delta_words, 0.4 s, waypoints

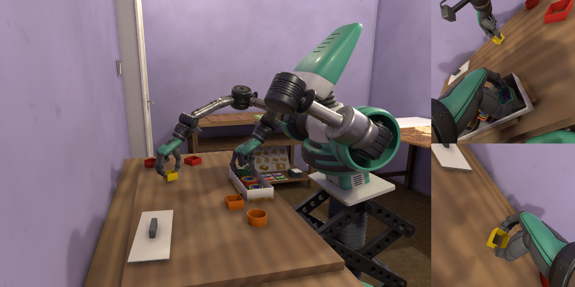R -195 395 1127, -1 100 -1, -82 -1 -57, 39, tips 15 18 124, 24 72 125, 7 72 125, -10 41 57, -21 40 52. L 97 399 1134, -2 100 -2, 97 3 23, 34, tips 15 -18 124, 24 -68 125, 6 -68 126, -10 -43 56, -22 -42 51. Base. Camera 1282, -1 24 97, 100 3 0

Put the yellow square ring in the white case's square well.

R right 1 up 35 tipaway 0 close 15t501512498i500493499m499494498r500501499l500501499 L up 5 open 6t500502500i500497500m500496500r500500500l500500500 B500500500
